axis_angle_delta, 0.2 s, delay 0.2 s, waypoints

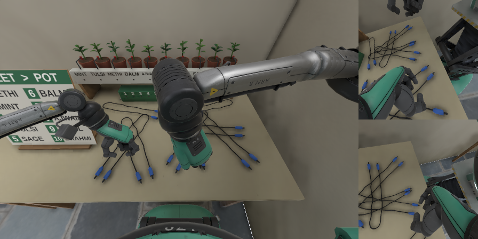R 308 -23 184, 52 22 -82, -61 -58 -55, 14, tips 17 26 106, 17 68 108, 6 43 74, -10 40 66, -21 39 59. L 309 199 84, -35 19 -92, -20 94 27, 14, tips 18 -26 106, 17 -68 108, 6 -44 74, -10 -40 66, -22 -40 60. Base. Head 0 43. Camera 136 0 490, 64 0 -77, 0 -100 0

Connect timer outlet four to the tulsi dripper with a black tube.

right position: -0.9 0.1 -1.3; rotation: -0.32 0.13 -0.94 6.4; gripper: 1.5; thumb: 0.0 0.0 0.0; index: 0.0 0.0 0.0; middle: 0.0 0.0 0.0; ring: 0.0 0.0 0.1; little: 0.0 0.0 0.1
left position: -0.5 -0.9 -1.3; rotation: -0.54 0.21 0.81 9.9; gripper: 1.4; index: 0.0 0.0 0.0; middle: 0.0 0.1 0.0; ring: 0.0 0.0 0.0; little: 0.0 0.0 0.0
base: 0.0 0.0 0.0
